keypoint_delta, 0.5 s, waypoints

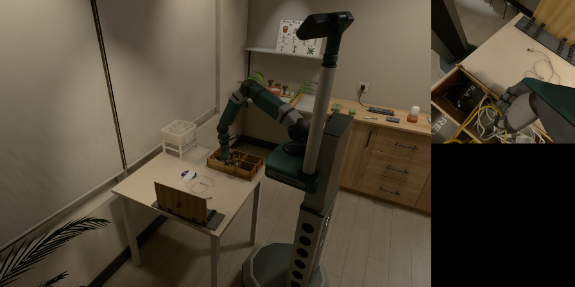R 97 1056 1588, 42 81 42, -38 57 -72, 19, tips 15 30 124, 23 64 126, 6 64 125. Base. Camera 1151, 0 51 86, 100 0 0

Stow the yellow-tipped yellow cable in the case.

R501505503500502495503497502t500500500i500500500m500500500 B500500500
